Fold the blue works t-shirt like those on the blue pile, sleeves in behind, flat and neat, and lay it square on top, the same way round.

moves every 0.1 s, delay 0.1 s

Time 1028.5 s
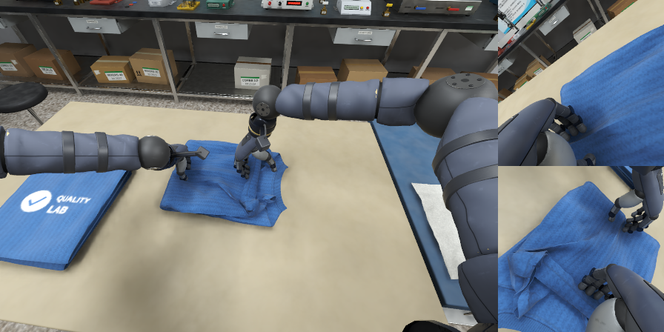C548 R508619358542591495410542511070t515504624i521589625m504589625r488590622l473589609e577543326 L451627366500600501504501400033t516475623i521429624m504425625r488427622l473425609e391543300 E493549

L494500501i500500501r500503500l500503500e498498498
Lm500502500l500503500
L499500500r500502500
Li500501500m500502500r500502500l500502500
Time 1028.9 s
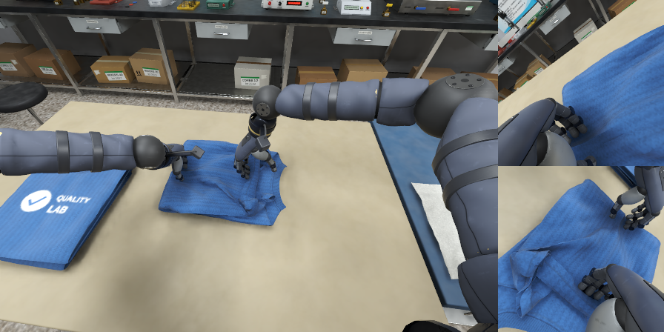C548 R508619358542591495410542511070t515504624i521589625m504589625r488590622l473589609e578543326 L448627366500600501504501400034t516477624i521429625m504427625r488432622l473430609e390542299 E493549

Lr500502500l500502500
hold
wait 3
R497497500t500506500i500494500m500495500r500495500l499497500
R495493500t500513500i500487500m500488500r500488500l499490500 Li500499500r500498500l500498500
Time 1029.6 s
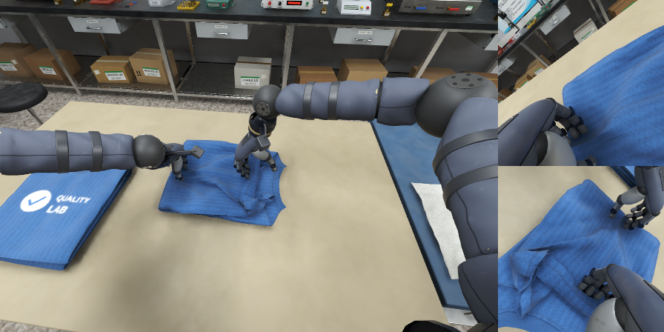C548 R508618358542591495410542511070t515504624i521589625m504589625r488590622l473589609e578543326 L448627366500600501504501400033t516478624i521430625m504429625r488435622l473433609e390542299 E493549

R495490501m500488500r500488500 Lt500501500i500498500m500499500r500495500l500495500
R495490501500501501500t500511500i499494500m500498500r500494500l500496499 Lr500493500l500493500
R496490501500500502500t500501500i500498500m500498500r500498500l500503499 Li500498500l500494500
R497489502501500503500t500505500i500496500m500498500r500495500l500495500 Lt499501501i500498501
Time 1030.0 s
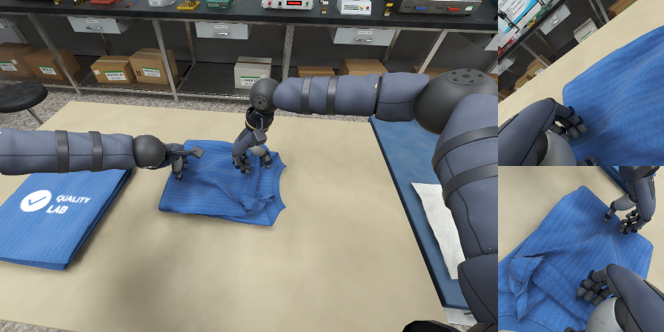C548 R506614359541591494410541512046t516517624i521577625m504579625r488578622l472580609e576542326 L448627366500600501504501400034t516478624i521429625m504428625r488429622l472427609e390542299 E493549

R498489502501500503500t501520496i500488498m500491499r500494500l500493500
R499490503500500503500t500503500i500498500m500499500r500499500l500498500 Lt499501501i500498501
R498494505500500503500t499496500i500503500m500501500r500502500e500496500 L498500500
R497497508500500503500m500503501 L496501500
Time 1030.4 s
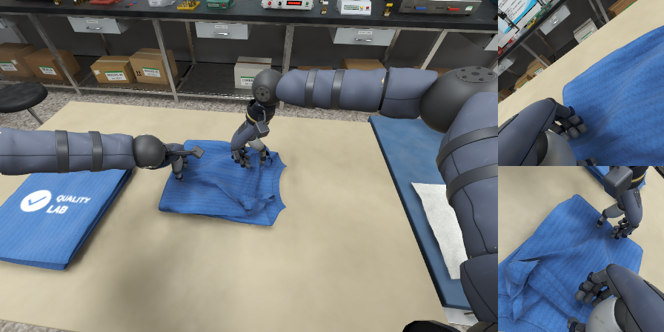C548 R505610360537593495408537512031t516527623i521571624m504575625r488574622l472576609e578541325 L448627366500600501504501400035t515478625i521428626m504428625r488427622l472425609e390542299 E493549

R496498510500500503500 L494501500i499498500
R495498511501500504500r500501500 L494501500
R495498512501500505500 L493500500
R496498512500500505500 L493500500t499501499i500499499
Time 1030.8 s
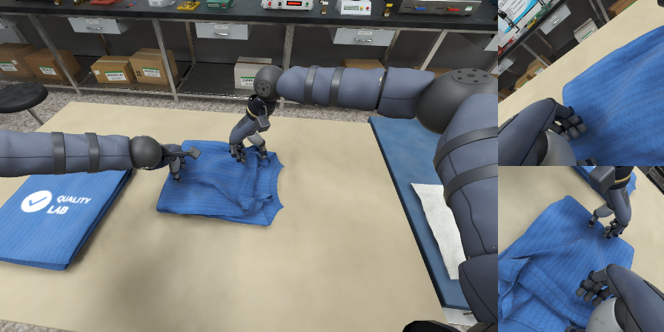C548 R503609365531595496406532512043t515518624i521576625m504577626r488577622l472578609e577542326 L446627366500600501504501400036t515479625i521427626m504428625r488427622l472425609e389542298 E493549

R496498512500500504500 L493501500
R495498513501500504500 L493501500
R495499513501500505500 L492500500
R495499513501500505500 L492500500t500499500i500499500r500502500l500503500
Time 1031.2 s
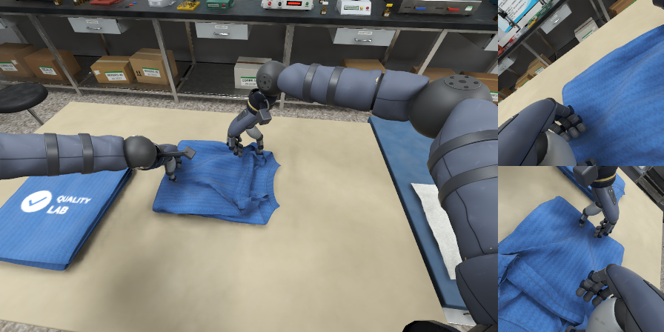C548 R501609370525597497404525512043t515518624i521576625m504577626r488577622l472578609e576544326 L443627366500600501504501400037t515479624i521427625m504428625r488427622l472425609e387542297 E493549

R496499514501500505500 L492500500t501492499i500503500m500502499r500505500l500505500
R496499514500500505500 L492500500t501485497i500506499m500504499
R496499514500500505500 L493501500t502482496i500509499m500505499
R497500513501500504500 L493500500t501489498i500506500r500502500l500502500
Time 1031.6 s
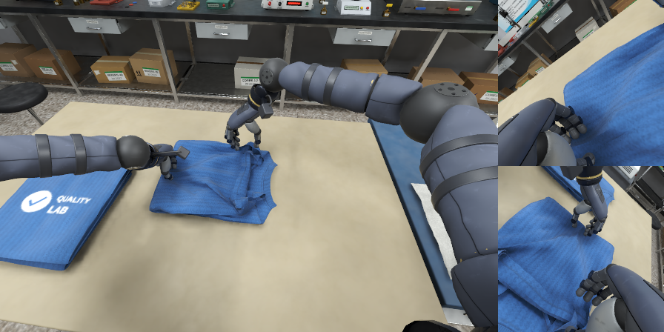C548 R499608376517598497402518512043t515518624i521576625m504577626r488577622l472578609e574547327 L439627366500600501504501400024t516470622i521431624m504430624r488432622l472430609e385542295 E493549

R497501513501500504500 L493500500t500499500i500502500m500503500r500503500l500503500
R498500513501500504500 L493500500t499504502r500504500l500504500
R498500512501500504500 L494500500t499506502i500499500r500504500l500504500
R497501511500500503500e494502500 L495500500t499505502i500499501
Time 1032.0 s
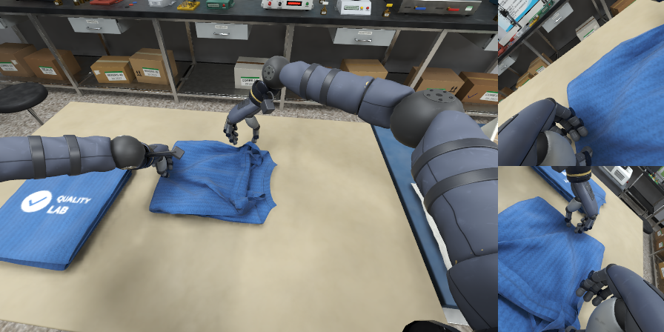C548 R497608382511599499401511513043t515518624i521576625m504577626r488577622l472578609e572550327 L436627366500600501504501400016t516465622i521434624m504434624r488435622l472433609e384542294 E493549

R498501511500500503500e493501500 L495500499t499504501i500499501r500502500l500502500e499497498
R498500510501500503500 L495500499m500500501e498498498
R499500505 Lt500502501r500501500l500501500e499499499
R500501501 Lt500502501
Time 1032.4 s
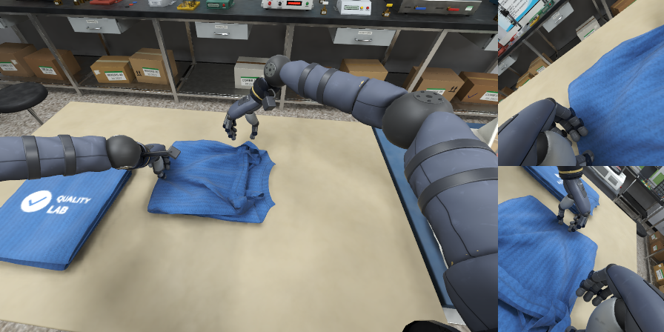C548 R496609387507600499401507513043t515518624i521576625m504577626r488577622l472578609e569552328 L434627366500600501504501400021t515470623i521434625m504434625r488438622l472436609e383542292 E493549

Lr500501500l500501500
Lm500501500l500501500
Lr500501500
Ll500501500
Lr500501500
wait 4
L500498500
L500495500t500503500i500498500m500498500r500496500l500497500
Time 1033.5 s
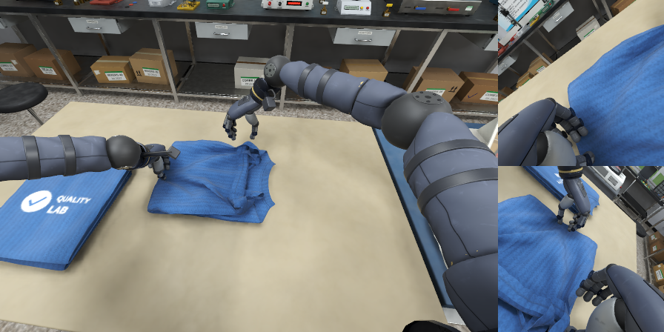C548 R496609387507600499401507513043t515518624i521576625m504577626r488577622l472578609e569552328 L434627366500600501504501400021t515471624i521434625m504436625r488440622l472437609e383542293 E493549

L500493500t500507500i500495500m500493500r500490500l500491500
L500492500t500509500i500493500m500491500r500490500l500488500
L500492500m500492500r500489500l501489500
L500493500
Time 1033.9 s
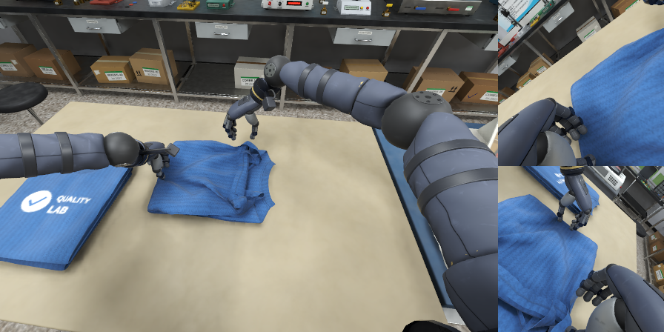C548 R496609387507600499401507513043t515518624i521576625m504577626r488577622l472578609e569552328 L434625366500600501504501400032t515476624i521429625m504430625r488432622l472430609e382540292 E493549

L500494500t500502500
L501493500500499500500t500497500i500503500m500503500r500503500l500503500
L505491498499496500500t500489499i500504500m500502500r500505500l500505500
L509489496498494499500t500497500i500502500r500503500l500503500
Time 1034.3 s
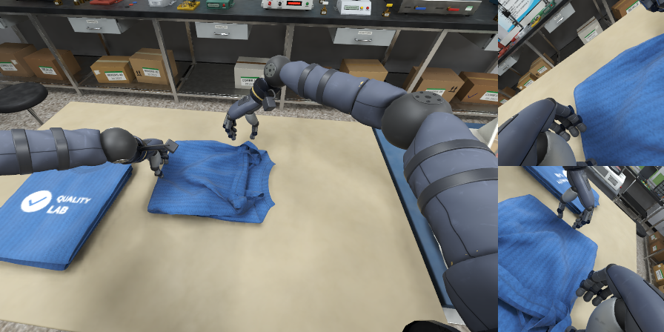C548 R496609387507600499401507513043t515518624i521576625m504577626r488577622l472578609e569552328 L435622366500600501505501400038t515480624i521427625m504426625r488426622l473424609e382539291 E493549

L512487494498492499500t501490498i500504499m500502500r500504500l500504500
L513486494498491500500t500503500i500500501r500499500l500499500
L514486494497490500500i500500501r500499500l500499500e511489509
L515488493497490499500t499506501e512488509
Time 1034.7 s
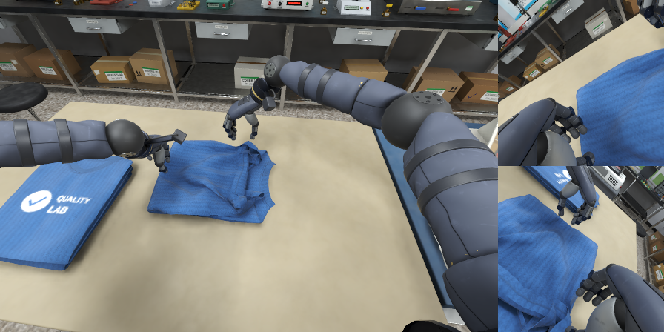C548 R496609387507600499401507513043t515518624i521576625m504577626r488577622l472578609e569552328 L439616364501600499516499401026t516471623i521431625m504429625r488431622l473429609e384536293 E493549

L515489492497490499500
L515490492496489499500
L516493492496488499500
L517495492497488499500
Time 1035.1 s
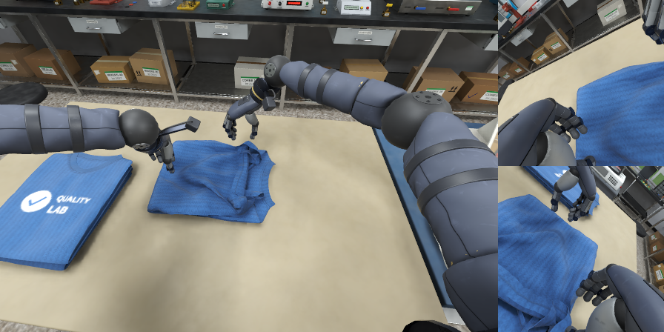C548 R496609387507600499401507513043t515518624i521576625m504577626r488577622l472578609e569552328 L446611360503600494532493406032t515477624i521430626m504430625r488429622l473427609e390532297 E493549

L519497490497488498500
L520498489496488497500
L519499489496488497500
L520498489497487497500
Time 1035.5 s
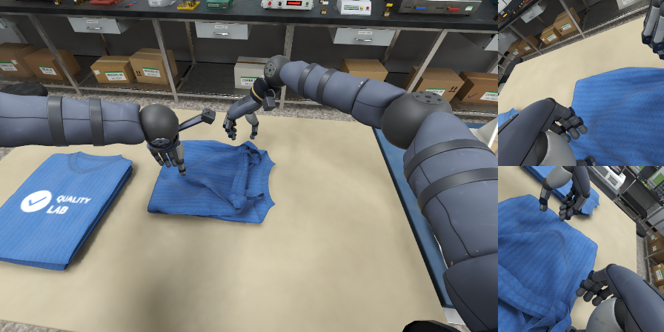C548 R496609387507600499401507513043t515518624i521576625m504577626r488577622l472578609e569552328 L454610356507599490549487414032t515477624i521430626m504430625r488429622l473427609e396531302 E493549

L521499488497487497500e516498510
L521499488496487497500e515498509
L520498488496487497500e516500509
L519499488496487497500e514501508
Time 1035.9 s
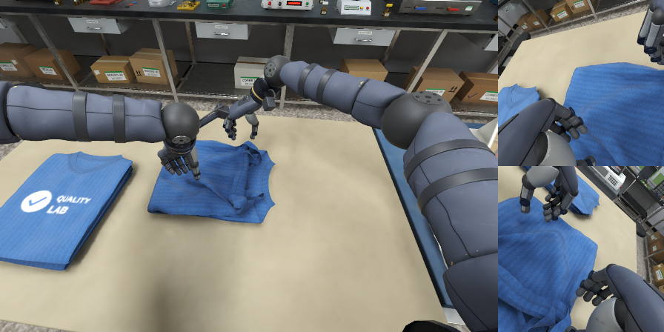C548 R496609387507600499401507513043t515518624i521576625m504577626r488577622l472578609e569552328 L463609350514598487564481426032t515477624i521430626m504430625r488429622l473427609e403531306 E493549

L518499489497487497500e513501507
L518500489497488497500e513503507
L517500489497488497500e511503506
L515500489497488497500e510502505
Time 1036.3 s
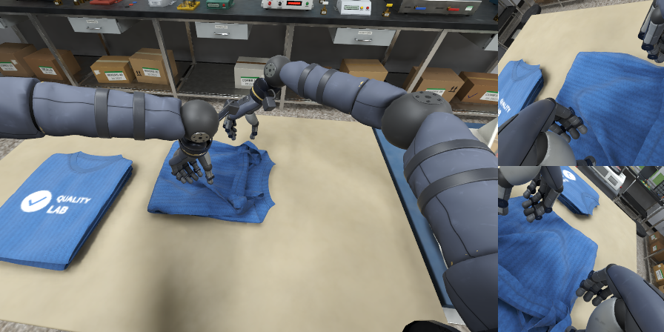C548 R496609387507600499401507513043t515518624i521576625m504577626r488577622l472578609e569552328 L472609345521597485577474441032t515477624i521430626m504430625r488429622l473427609e409532309 E493549

L512500490497488496500
L511500491497488496500
L510501491498489496500
L509502492498490495500
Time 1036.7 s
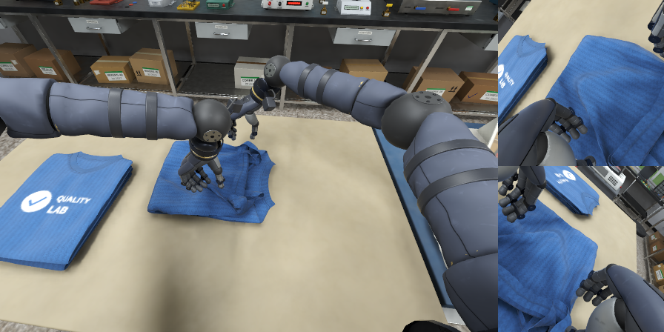C548 R496609387507600499401507513043t515518624i521576625m504577626r488577622l472578609e569552328 L478609341529595486585467458032t515477624i521430626m504430625r488429622l473427609e412533311 E493549

L508502492498490495500
L507502493499491496500
L506502493499491496500
L505502494499492497500
